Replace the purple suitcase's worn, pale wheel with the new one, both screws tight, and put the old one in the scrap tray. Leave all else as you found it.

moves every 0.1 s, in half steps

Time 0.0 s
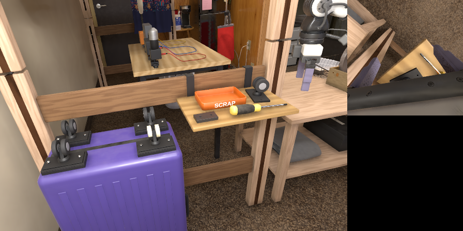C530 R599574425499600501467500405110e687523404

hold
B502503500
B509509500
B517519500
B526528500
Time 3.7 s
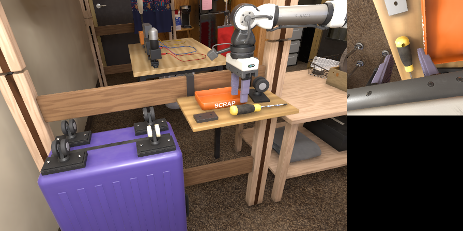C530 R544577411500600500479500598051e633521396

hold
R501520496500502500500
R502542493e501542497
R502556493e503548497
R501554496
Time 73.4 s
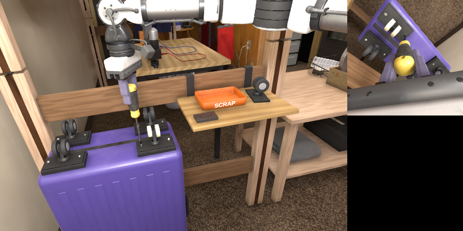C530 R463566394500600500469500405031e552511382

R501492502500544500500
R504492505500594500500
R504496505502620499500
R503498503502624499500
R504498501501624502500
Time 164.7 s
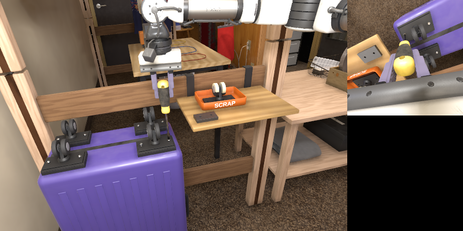C530 R486567400500600500400500499032e576516395

R500504500
hold
R500504500500508500500
R502504499500544500500
R504504499500576500500
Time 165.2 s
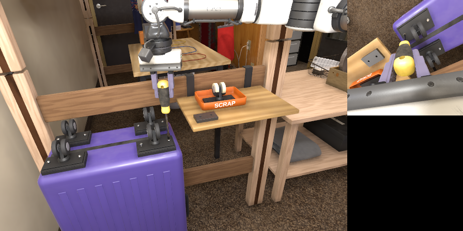C530 R486567400500600500402500519032e577516395

R502504499500562500500
R502504499500528500500
hold
hold
R502504499500544500500
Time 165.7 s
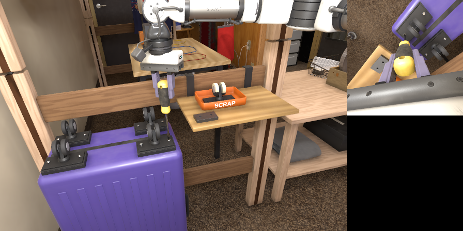C530 R487567400500600500408500540032e577515395

R501504497500580500500
R501504497500568500500
hold
hold
hold
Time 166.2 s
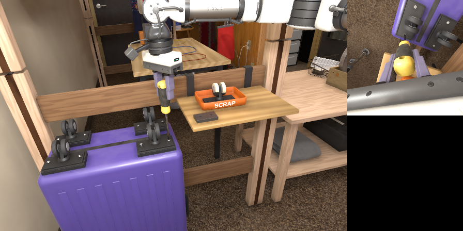C530 R487567400500600500428500569032e577515395

R500504500500520500500
R502504499500532500500
R502504499500528500500
hold
hold
hold
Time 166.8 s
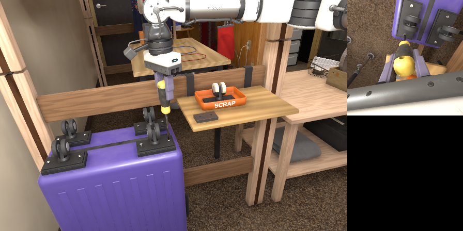C530 R487567399500600501437499578032e578514395

R501490502498502501500
R499470503497488499500
R497432503499448498500e489474493
R489406500500406500500
R467416497500390500500
